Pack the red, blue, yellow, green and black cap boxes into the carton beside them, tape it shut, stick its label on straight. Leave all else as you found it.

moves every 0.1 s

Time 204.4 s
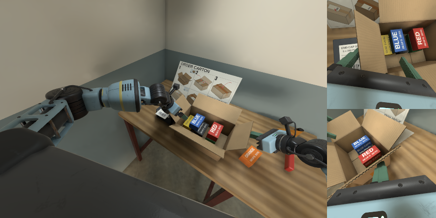C543 R593616332465558574590500543000e634574218 L521617366552579533553500415110e419565327

R471483521499500499500 L531477476
R469493523 L533481474e525492506
R471508521 L534487473e528495504
R475521517499500500500 L535495473e530500502
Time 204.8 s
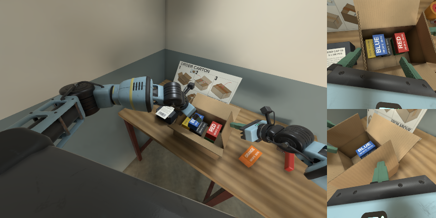C543 R581613342466559573590500543000e629579230 L534609356552579532553500415110e430563329

R484534510 L534508474e530507500
R492541504 L531520476e528514498
R499532499498500499500 L524528481e522518496
R504512498 L517532487e515519494
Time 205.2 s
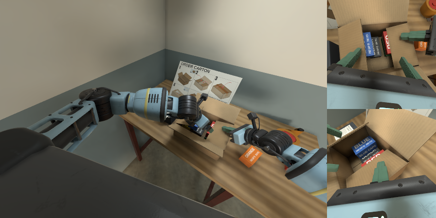C543 R576625345466559573590500543000e625585234 L548617345552579533553500415110e442568328

R518500497500496500500 L509534493500500499500e509519493
R534493496501492502500 L504533497e504518494
R544489498502492502500 L502521499
R543490502503492501500
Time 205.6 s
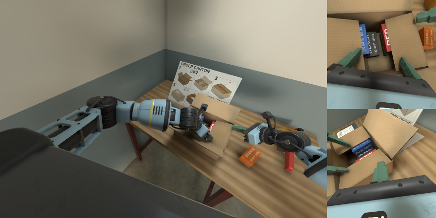C543 R589621344457556571586501552000e628580231 L550628344552579533553500415110e445574325

R539491515503495501500
R533498526 L499501500
R529503533
R525503536
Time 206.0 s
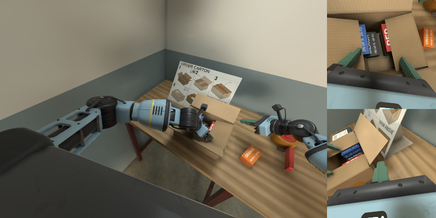C543 R603620356454554570584500555000e624581238 L550628344553579533553500415109e445574325

R508503535
R490501533500500499500
R479490519
R477477501
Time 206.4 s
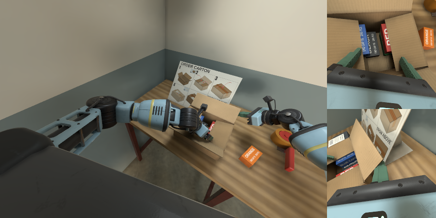C543 R599618366454555570584500555000e617581251 L550628343553579533553500415109e445574325

R478472485
R475475475
R471485469
R469496468 L501501500500501500500
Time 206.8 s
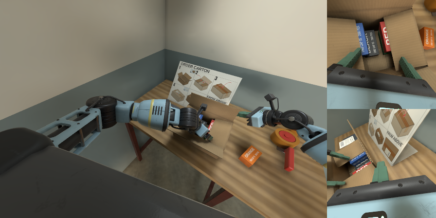C543 R589610356455555571584499554000e625576242 L549628344552579533553500415109e444574326

R469511471
R469523475
R474535480
R481539486
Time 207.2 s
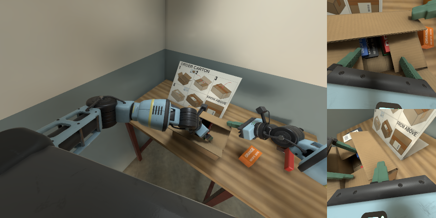C543 R580617347455554571584499554000e627578235 L550628343553579532552500415109e444574326

R489529493
hold
hold
hold
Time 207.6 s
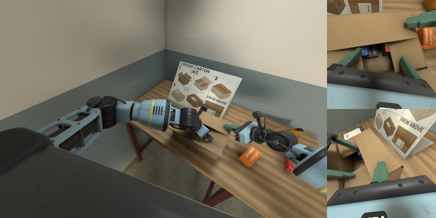C543 R578621347454553572584499555000e627581235 L550628344553578532552500415110e445575326

hold
R501510498 L493481500500499500491
R501508498 L487461498500498500481
R500507498 L484451497500498501500
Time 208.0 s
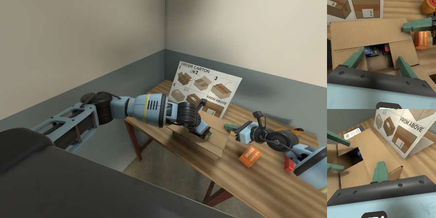C543 R578621346454553571584499555000e627581234 L546617342552578533554500416090e441571327

R500506498 L484455495500499501488e485474507
L483472489500505499500e479482504
L482490482501511498481
L482497480501512499500
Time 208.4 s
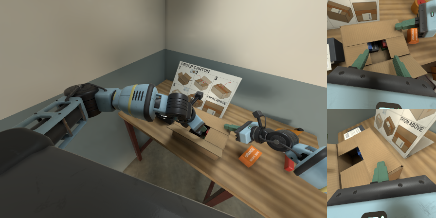C543 R577621346454553571584500555000e627581234 L538607336556577529545500411063e432564329

L484495481500510499475
L485493479500510498500
L485492476500510498475
L484492473500510498500
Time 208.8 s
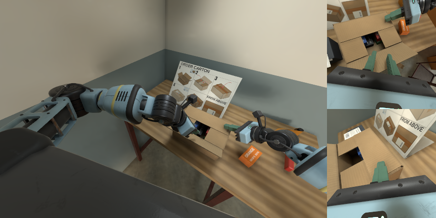C543 R577621346454554571584500555000e627581234 L532604328562576521533500406030e422563328

L485493471501511498478e479496496
L486497470501511497500e481497496
L488502470500511497489
L490513471500512497500
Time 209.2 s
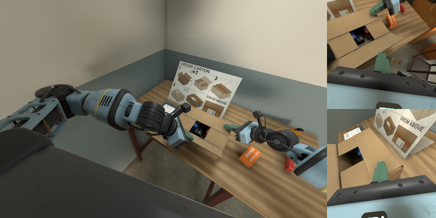C543 R577621346454554571584500555000e627581234 L526602315567573512517500401000e414563326

L493522476500513497500
L500532490500508498500
L507534506
L513523517e510506501
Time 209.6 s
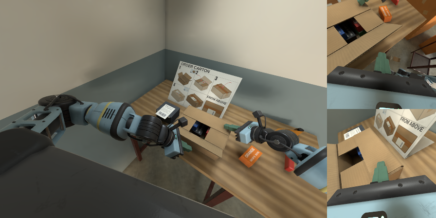C543 R578621346454554571584499555000e627581234 L526616311571571504505500400000e411571323

L517505523
L519489526
L520481528
L522479530
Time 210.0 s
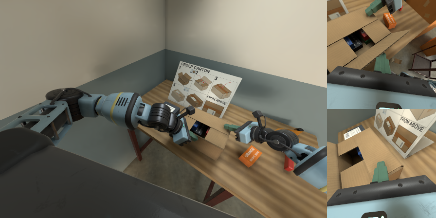C543 R578621346454554571584499555000e627581235 L534611322571570504505500400000e418566327

L523484531
L525492533500500500500e523488507
L525500533
L522512530
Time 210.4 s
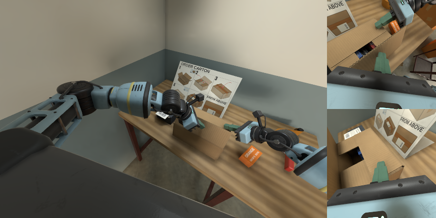C543 R578621346454553571584499555000e627581234 L545609335571571503505500400000e428562329

L519523526500500500500
L515533520
L510536513
L505527506
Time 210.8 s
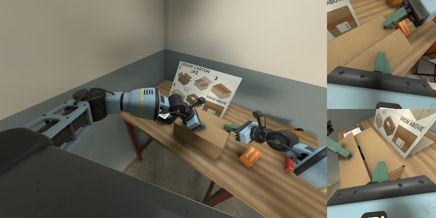C543 R578621346454554571584499555000e627581234 L550621343571570503505500400000e436568328

hold
hold
hold
R501491498499500500520 L498488500500500501520
R502475497499500500540 L497473500500500501540
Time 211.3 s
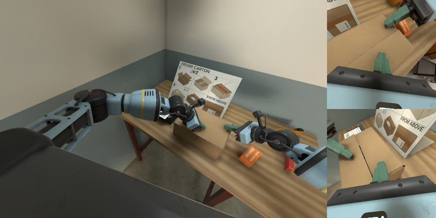C543 R577620345454554571584500555000e627580234 L550620343571571503505500400005e436568328

R503465498e508481498 L497464500
R501465497499500500540 L497464499500500500540
R501465497499500500531 L496463500
R502467498 L497467499e495480503
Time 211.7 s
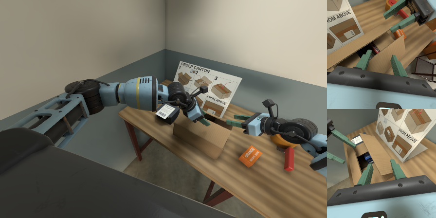C543 R578604344454554570584500554058e630573233 L549604343571571504505500400060e434560330

R501480499 L499480500
R500494499 L499494500
R500501500 L500501500
hold
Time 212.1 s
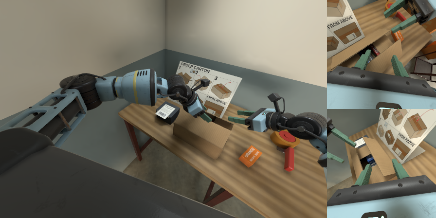C543 R579599344454555570584500555060e631571233 L548598343571571504505500400060e433557330

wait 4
L500501500
hold
hold
B500500498
R500500500 B500500493
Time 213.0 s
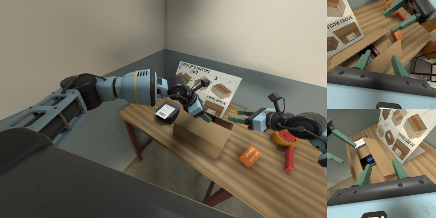C543 R579599344454555570584500555060e631571233 L548598343571571504505500400060e433557330

B500500485
B500500476
B500500468
B500500461
